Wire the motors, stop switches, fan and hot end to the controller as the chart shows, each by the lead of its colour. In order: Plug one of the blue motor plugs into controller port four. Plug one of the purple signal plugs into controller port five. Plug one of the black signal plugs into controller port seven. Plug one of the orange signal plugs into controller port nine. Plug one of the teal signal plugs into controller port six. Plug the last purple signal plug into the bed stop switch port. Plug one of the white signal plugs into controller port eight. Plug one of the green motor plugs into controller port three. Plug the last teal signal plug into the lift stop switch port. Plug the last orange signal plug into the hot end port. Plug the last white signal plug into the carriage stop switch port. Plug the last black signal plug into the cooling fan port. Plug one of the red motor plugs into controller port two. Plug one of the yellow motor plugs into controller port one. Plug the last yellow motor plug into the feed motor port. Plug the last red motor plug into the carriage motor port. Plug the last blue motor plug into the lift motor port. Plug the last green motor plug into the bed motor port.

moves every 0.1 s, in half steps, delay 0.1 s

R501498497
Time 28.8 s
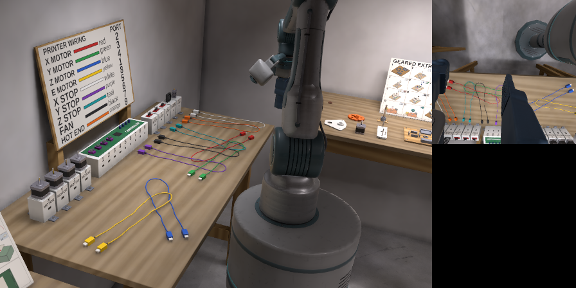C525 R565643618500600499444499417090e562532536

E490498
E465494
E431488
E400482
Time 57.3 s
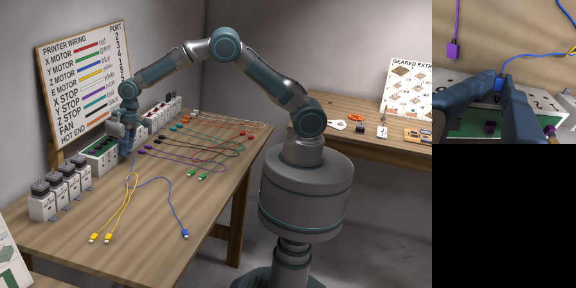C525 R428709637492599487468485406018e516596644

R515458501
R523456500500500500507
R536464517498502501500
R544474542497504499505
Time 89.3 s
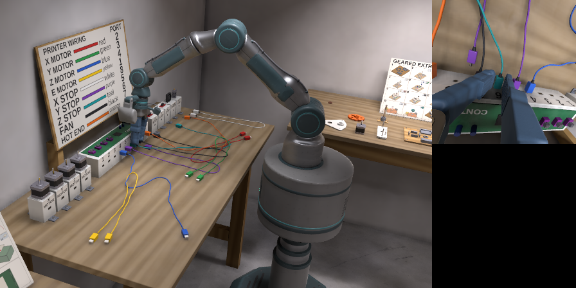C525 R437703656493598480467479408019e522590655

R548486553504508499504
R547500566504510499500
R538506560506508498500
R523506536504504498500
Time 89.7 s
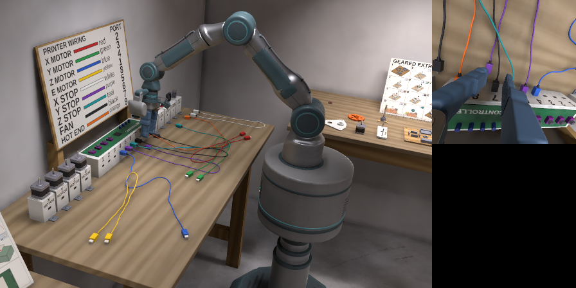C525 R446700665493598483463481409032e529584658

hold
hold
hold
hold
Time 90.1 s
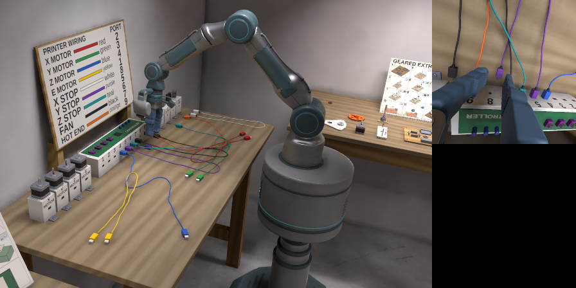C525 R449701669493598484461483410032e530584660

hold
R507518491500498500494
R510538483500496500492
R510546483
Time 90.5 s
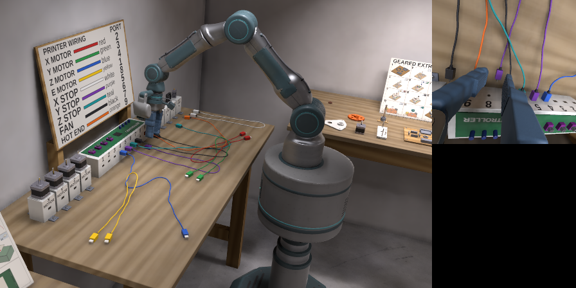C525 R450704668493599484462483409032e530584660

R508540488
R507534495
R502524499
R495514504
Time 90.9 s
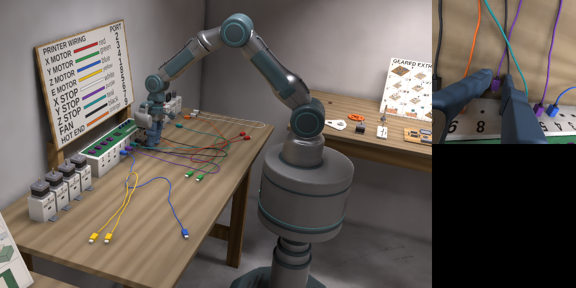C525 R450713666494599484462483409024e527587659

R490504506500498500500
R492498506
hold
hold
